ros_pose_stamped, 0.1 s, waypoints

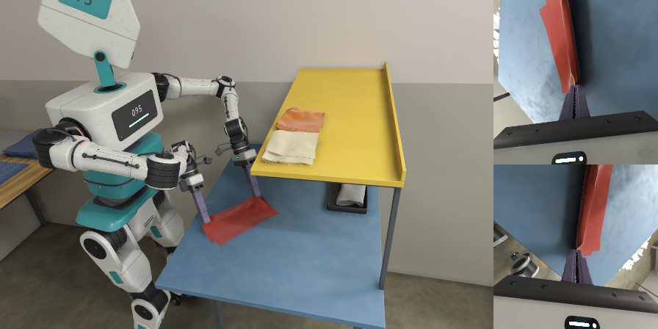R 327 0 37, 37 -28 -88, 70 -53 47, 3. L 458 170 56, 38 -28 -88, -70 53 -47, 2. Base. Camera 887 -815 841, -36 77 -52, 92 37 -9
right_pose: {position: {x: 0.3274, y: -0.0001, z: 0.0369}, orientation: {x: 0.869, y: 0.431, z: 0.108, w: 0.217}}
right_gripper: {position: 0.0029}
left_pose: {position: {x: 0.4579, y: 0.1697, z: 0.0562}, orientation: {x: -0.431, y: 0.869, z: -0.216, w: 0.109}}
left_gripper: {position: 0.0024}
base: {forward: 0.0000, left: 0.0000, turn_left: 0.000}

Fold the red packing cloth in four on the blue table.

right_pose: {position: {x: 0.3255, y: 0.0008, z: 0.0352}, orientation: {x: 0.865, y: 0.439, z: 0.110, w: 0.216}}
right_gripper: {position: 0.0050}
left_pose: {position: {x: 0.4535, y: 0.1729, z: 0.0512}, orientation: {x: -0.438, y: 0.866, z: -0.215, w: 0.111}}
left_gripper: {position: 0.0000}
